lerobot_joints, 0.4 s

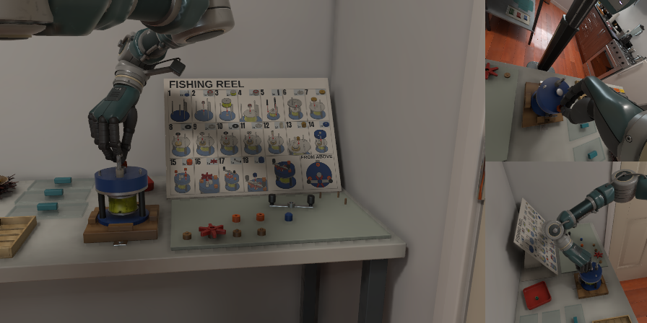R joints 90 37 -107 61 -53 98 52, 543 -211 135, 0 -1 -100, -86 50 -1, 0, tips 12 41 123, 20 56 125, 5 54 124, -10 40 66, -21 40 59. Torso joints 774. Base. Camera -369 -321 361, 96 -14 -26, -14 -99 1
{"j1.pos": 90.5, "j2.pos": 36.6, "j3.pos": -107.2, "j4.pos": 61.4, "j5.pos": -52.7, "j6.pos": 98.1, "j7.pos": 52.4, "grip.pos": 0, "thumb_x.pos": 12.2, "thumb_y.pos": 41.3, "thumb_z.pos": 123.1, "index_x.pos": 20.2, "index_y.pos": 55.6, "index_z.pos": 124.6, "middle_x.pos": 5.4, "middle_y.pos": 53.9, "middle_z.pos": 123.5, "ring_x.pos": -9.8, "ring_y.pos": 40.2, "ring_z.pos": 65.9, "little_x.pos": -21.1, "little_y.pos": 39.6, "little_z.pos": 59.1, "t1.pos": 773.8, "forward.pos": 0.0, "left.pos": 0.0, "turn_left.pos": 0.0}

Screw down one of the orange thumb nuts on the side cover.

{"j1.pos": 91.1, "j2.pos": 54.1, "j3.pos": -106.3, "j4.pos": 81.1, "j5.pos": -49.5, "j6.pos": 64.4, "j7.pos": 99.8, "grip.pos": 14, "thumb_x.pos": 15.2, "thumb_y.pos": 27.4, "thumb_z.pos": 127.4, "index_x.pos": 21.0, "index_y.pos": 56.1, "index_z.pos": 125.5, "middle_x.pos": 3.8, "middle_y.pos": 56.2, "middle_z.pos": 125.7, "ring_x.pos": -9.9, "ring_y.pos": 40.2, "ring_z.pos": 65.2, "little_x.pos": -20.9, "little_y.pos": 39.6, "little_z.pos": 59.1, "t1.pos": 773.5, "forward.pos": 0.0, "left.pos": 0.0, "turn_left.pos": 0.0}
